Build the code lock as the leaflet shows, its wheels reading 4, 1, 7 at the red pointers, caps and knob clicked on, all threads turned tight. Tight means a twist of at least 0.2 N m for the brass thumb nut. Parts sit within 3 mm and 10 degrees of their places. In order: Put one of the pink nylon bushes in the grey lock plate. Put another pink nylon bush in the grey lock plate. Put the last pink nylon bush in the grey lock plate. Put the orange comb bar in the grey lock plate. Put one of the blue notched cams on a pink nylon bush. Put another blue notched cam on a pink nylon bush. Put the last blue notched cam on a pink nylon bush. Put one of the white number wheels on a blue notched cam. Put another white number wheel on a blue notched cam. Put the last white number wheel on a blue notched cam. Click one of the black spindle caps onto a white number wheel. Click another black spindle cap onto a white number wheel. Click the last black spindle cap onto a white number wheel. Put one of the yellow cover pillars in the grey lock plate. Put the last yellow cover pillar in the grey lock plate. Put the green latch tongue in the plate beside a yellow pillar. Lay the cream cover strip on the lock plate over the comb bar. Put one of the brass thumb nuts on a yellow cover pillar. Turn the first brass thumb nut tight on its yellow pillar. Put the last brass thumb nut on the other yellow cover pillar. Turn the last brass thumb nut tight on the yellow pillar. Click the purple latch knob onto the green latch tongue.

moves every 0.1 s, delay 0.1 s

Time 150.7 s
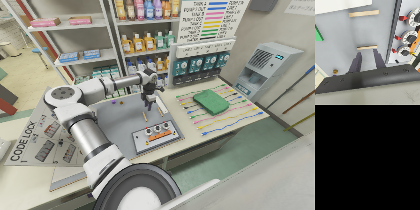C546 R483633372489599490547496412035e430560312

R499500557504506496500
R499501556504507496500
R499502556505507496500
R499508553505506496500
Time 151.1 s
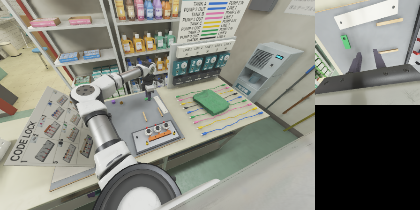C546 R483633395495600495539497408035e440566321

R499516547504505497500
R499525529503503498500
R500529511
R500520501
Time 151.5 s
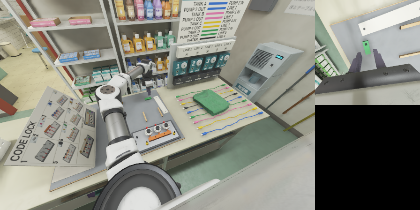C546 R483640413500600499532499405035e452573329

hold
R500501500
hold
hold
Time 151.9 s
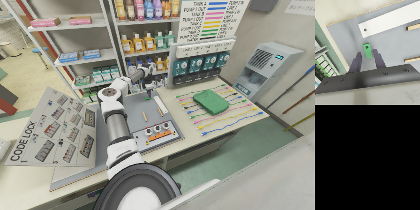C546 R483645414500600500532500405035e452576329

hold
R500507500
R500515500500501500500
R500517500
R500514500
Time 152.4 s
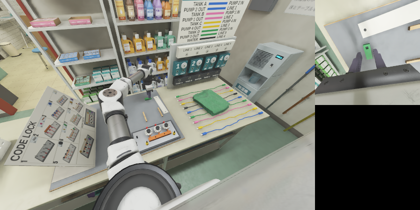C546 R482648414500600500532500405035e453577329

R500512500
R500511500
R500507500
hold
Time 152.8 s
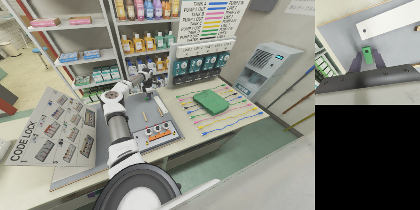C546 R483653414500600500532500405035e453580329

R500500500
R500500500500500500477
hold
hold
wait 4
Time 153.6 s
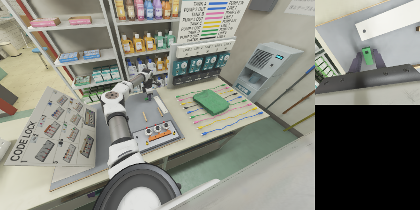C546 R483654414500600500531500405035e453581329

hold
hold
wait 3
R500484500
R500468497500499500500
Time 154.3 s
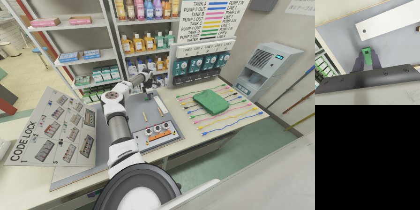C546 R483654414500600500532500405021e453581329

R498461484500492500500
R496465470499485500500
R494475460499480500500
R494486455499477500500
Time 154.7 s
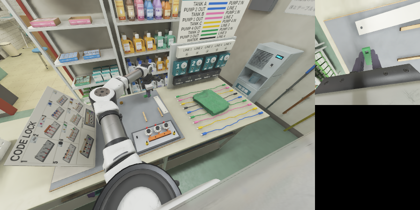C546 R482640407500600501542501409021e445572325

R494494453499476499500
R494497453499476499500
R494498453499476499500e471494470
R495499453499476499500
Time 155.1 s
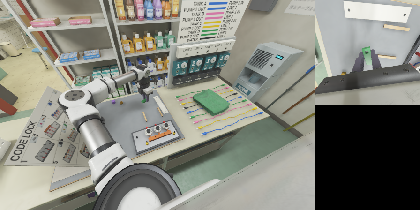C546 R479636389500600501569501428021e431565313

R495501453499476500500
R494501452499477500500
R494501452500477500500
R494500453500476499500
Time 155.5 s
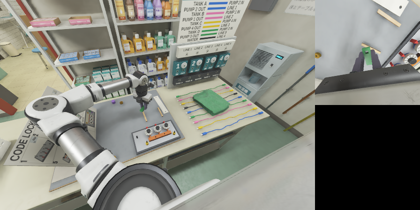C546 R476635369500600501589501455021e420562300

R494500453499476499500
R494501454499476499500
R495501454499476500500
R495502454499476500500
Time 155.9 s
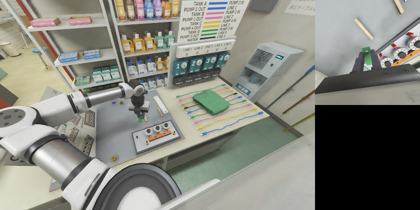C546 R473635349500600501599500489021e412558285

R494504453499477500500
R494506455500478500500
R495511462500481499500
R497515472499486499500
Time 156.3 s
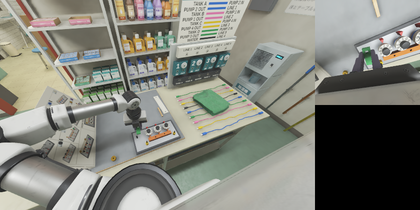C546 R471637330500600501597500523021e408554270

R499511485499492500500
hold
R500500499
hold
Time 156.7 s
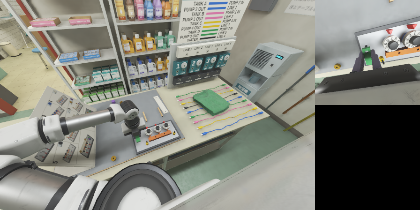C546 R470641322500600500593500536021e407554264

hold
hold
R499505500
R498510500
R499510501
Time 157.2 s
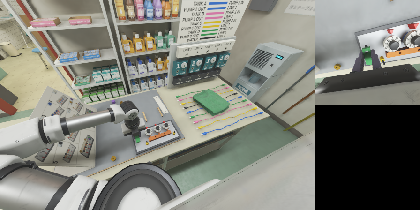C546 R470642322500600500593500536021e406555265

R499508501
R500509500
R500512500
R500511500
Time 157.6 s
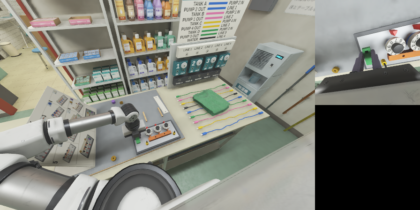C546 R469647323500600500593500535021e406557266

R500508500
R500505500
hold
hold
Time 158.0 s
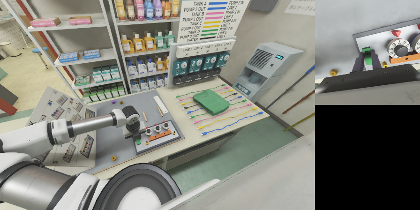C546 R469650323500600500593500536021e406559267

R500501500500500500514
hold
hold
hold
hold
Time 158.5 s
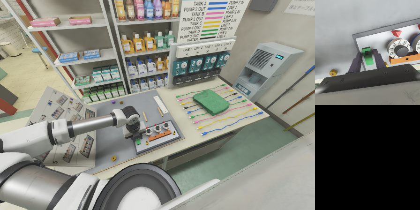C546 R469650323500600500593500536035e406559267

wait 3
R500485500
R501471503500500500518
R506467514
R511473528
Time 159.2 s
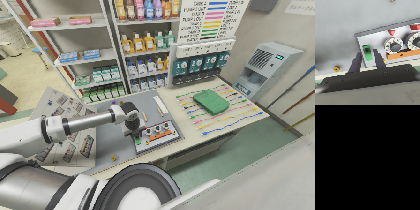C546 R470642324500600501593500536035e406556266

R516483540500499500500
R518493546
R519498548500499500500
R519500549500499500500
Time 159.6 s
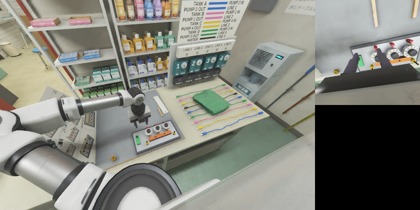C546 R477636340500600500593500537053e411553280

R520500549
R520500548501499500500
R519500548501498500500
R519500548
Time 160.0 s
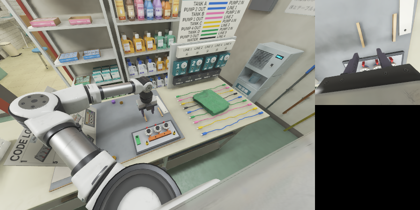C546 R485636361500600500592500538053e420556298

R519500549
R519500549501499500500
R519502549
R519504548501499500500
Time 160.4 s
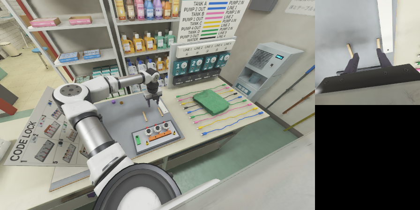C546 R494636381500600500592500540053e433560314

R519508548
R518512545501499501500
R513519534
R508522522501499500500
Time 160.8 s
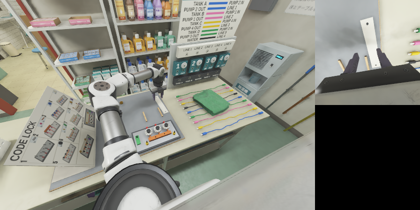C546 R502640400500600499591500541053e449566326

R503515511
hold
hold
hold
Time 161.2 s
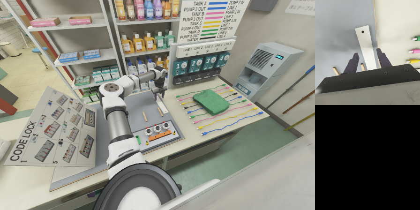C546 R504645404500600500591500542053e455571330

hold
hold
R500511499
R500521499
R500524499
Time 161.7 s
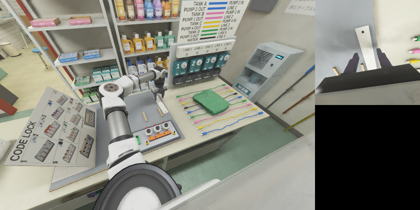C546 R503646404500600500591500542053e454571330

R499518500500501500500
R500509500
R500503500
hold
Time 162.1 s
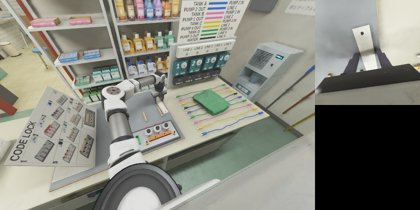C546 R503654404500600500591500541053e455575330

R500500500500500500477
hold
hold
hold
hold
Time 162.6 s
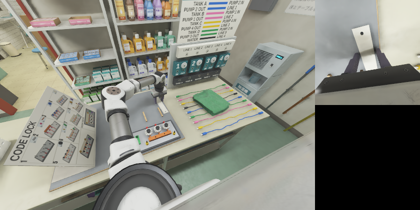C546 R503654404500600500591500541043e455575330

hold
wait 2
R500484500
R500469497500501500500
R502461485500508500500
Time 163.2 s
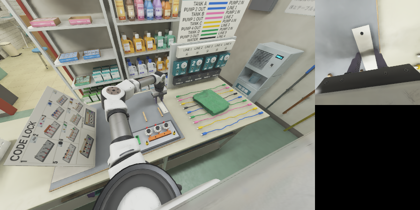C546 R503652404500600500591500541039e455574330

R503465472500516500500
R504474463499522500500
R504485457499525500500
R505493455499526500500e476494483
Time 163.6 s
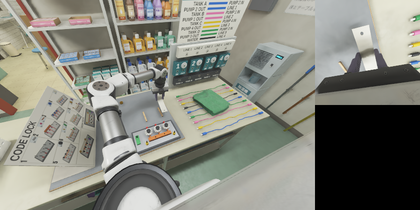C546 R504638394500600501598500522039e447565325

R505496455499527500500
R505498455499527500500
R505500456499527500500
R505500455499526500500
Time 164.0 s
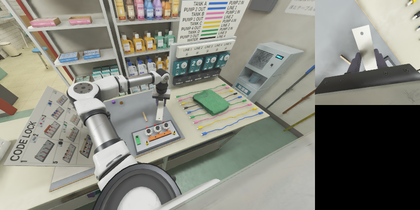C546 R506635375500600501599500483039e438562318

R505500455499526500500
R505500455499527500500
R505500456499527500500
R505500456499526500500
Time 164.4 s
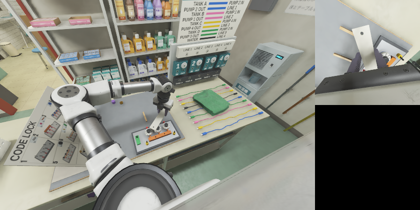C546 R508635356500600501585500447039e431560312

R505501456500526500500
R505501455500526500500
R505501457499526500500
R505502463499522500500
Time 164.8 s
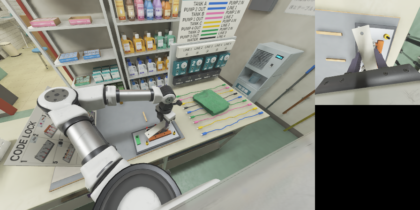C546 R510636338500600501559501419039e427559308

R504504471499517500500
R502503483499510500500
hold
hold
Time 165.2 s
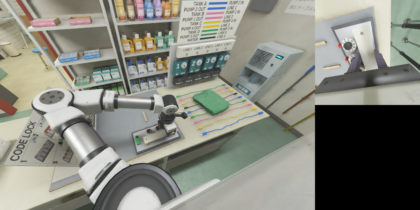C546 R511637326500600501536501407039e425559306

hold
R501505500
R501510499500501500500
R501510499
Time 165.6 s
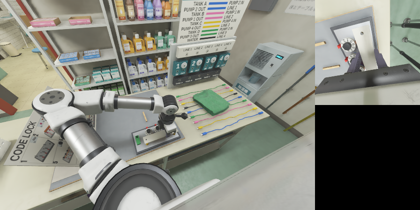C546 R512638325500600500536500407039e426560306

R500508500
R500509500
R500512500
R500512500
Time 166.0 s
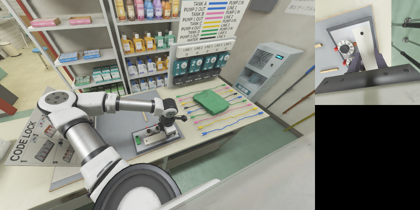C546 R512642325500600500535500406039e426562307

R500509500
R500504500
R500502500
hold
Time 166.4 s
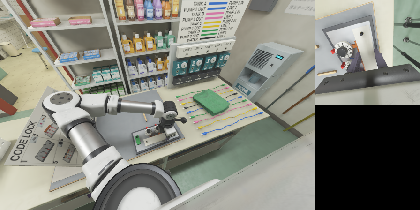C546 R512645325500600500535500406039e426564309

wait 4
R499502499
R499501497
R500501497
R502501498
